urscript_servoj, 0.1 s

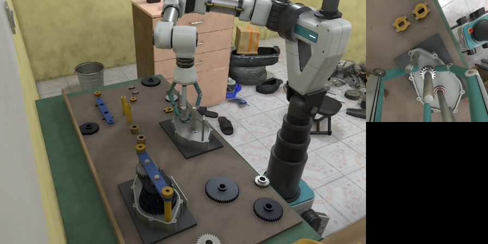R joints 103 32 -101 97 -83 84 118, 508 -50 923, 0 0 -100, -58 81 0, 44, tips 0 -29 199, 24 14 199, -24 14 199. Torso joints 314. Base. Camera 870 830 1563, -31 -76 -57, -93 37 1
servoj([1.8017, 0.5580, -1.7588, 1.6907, -1.4448, 1.4591, 2.0640])
rq_move(191)
set_thumb([0.000, -0.029, 0.199])
set_index([0.024, 0.014, 0.199])
set_middle([-0.024, 0.014, 0.199])
set_torso([0.314])
set_base([0.000, 0.000, 0.0000])

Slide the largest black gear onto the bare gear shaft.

servoj([1.8573, 0.5588, -1.7216, 1.6828, -1.3907, 1.5214, 2.0570])
set_index([0.025, 0.014, 0.200])
set_middle([-0.025, 0.014, 0.200])
